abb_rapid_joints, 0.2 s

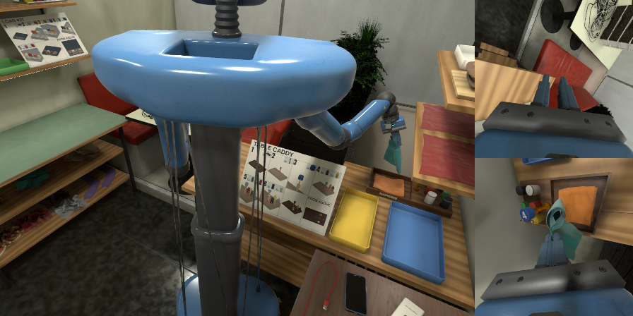R joints 45 43 71 -24 -96 -40, 471 -733 251, -9 -48 -87, 16 86 -49, 3. L joints 11 3 137 7 -102 -97, 502 270 268, 62 0 -79, 79 0 62, 20. Torso joints 804. Base. Camera -768 -153 915, 82 12 -56, 16 -99 2
T_ROB_R: MoveAbsJ [44.8,43.4,70.5,-24.3,-96.0,-40.5], vmax, fine, tool0;
T_ROB_R: g_MoveTo 3.0;
T_ROB_L: MoveAbsJ [10.9,2.6,136.7,6.8,-101.5,-97.2], vmax, fine, tool0;
T_ROB_L: g_MoveTo 20.1;
Set_torso [804.2];
Set_base [0.0,0.0,0.0];

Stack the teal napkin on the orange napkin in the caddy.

T_ROB_R: MoveAbsJ [46.5,44.3,64.5,-24.4,-92.1,-36.2], vmax, fine, tool0;
T_ROB_R: g_MoveTo 0.0;
